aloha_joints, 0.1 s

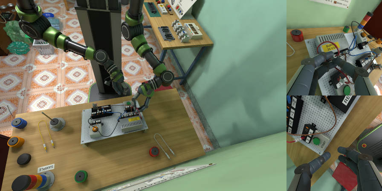R joints -71 -18 99 121 27 59, 289 126 76, 39 28 -88, -54 -70 -46, 17, tips 0 -17 146, 12 16 146, -12 16 147. L joints 33 -16 96 72 -103 19, 433 201 131, 71 -46 -54, -41 -89 22, 0, tips 0 6 144, 12 -9 147, -12 1 144. Torso joints 738. Base. Camera 733 119 801, -49 16 -86, 9 99 13
[0.578, -0.273, 1.680, 1.250, -1.793, 0.323, 0.00, 0.000, 0.006, 0.144, 0.012, -0.009, 0.147, -0.012, 0.001, 0.144, -1.233, -0.320, 1.728, 2.105, 0.475, 1.024, 0.13, 0.000, -0.017, 0.146, 0.012, 0.016, 0.146, -0.012, 0.016, 0.147, 0.738, 0.000, 0.000, 0.000]

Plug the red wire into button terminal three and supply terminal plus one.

[0.575, -0.267, 1.665, 1.252, -1.791, 0.313, 0.00, 0.000, -0.008, 0.136, 0.012, 0.007, 0.140, -0.012, 0.008, 0.140, -1.232, -0.320, 1.728, 2.107, 0.475, 1.021, 0.13, 0.000, -0.017, 0.146, 0.012, 0.017, 0.146, -0.012, 0.016, 0.147, 0.738, 0.000, 0.000, 0.000]
